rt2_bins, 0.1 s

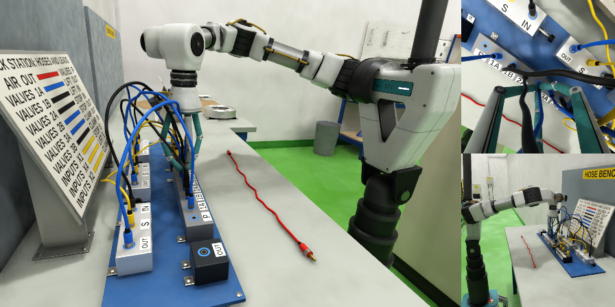R 611 -71 90, 0 0 -100, 12 -99 0, 5, tips 0 -6 198, 8 5 198, -9 5 198. Base. Camera 682 523 354, -29 -89 -35, -96 29 6

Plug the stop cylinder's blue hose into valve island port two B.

0 128 128 127 128 128 128 255 128 128 128 128 128 128 128 128 128 128 128 128
